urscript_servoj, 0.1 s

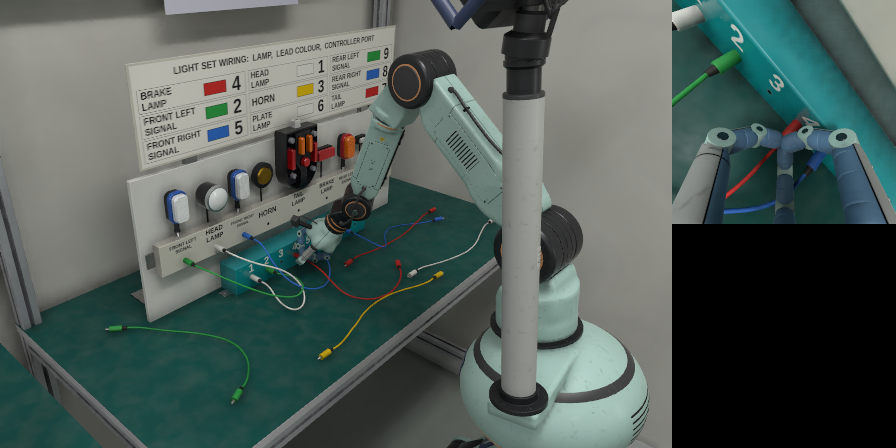R joints 8 35 116 144 20 -77, 560 -33 35, 61 11 -79, 28 -95 9, 1, tips 0 -10 133, 5 3 129, -9 6 134. Torso joints 254. Base. Camera -292 937 774, 54 -71 -44, -79 -62 2
servoj([0.1341, 0.6058, 2.0211, 2.5050, 0.3456, -1.3406])
rq_move(253)
set_thumb([0.000, -0.010, 0.133])
set_index([0.005, 0.003, 0.129])
set_middle([-0.009, 0.006, 0.134])
set_torso([0.254])
set_base([0.000, 0.000, 0.0000])

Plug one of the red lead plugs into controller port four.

servoj([0.1363, 0.6036, 2.0275, 2.5105, 0.3510, -1.3469])
rq_move(255)
set_thumb([0.000, -0.001, 0.127])
set_index([0.000, 0.000, 0.126])
set_middle([0.004, -0.002, 0.124])
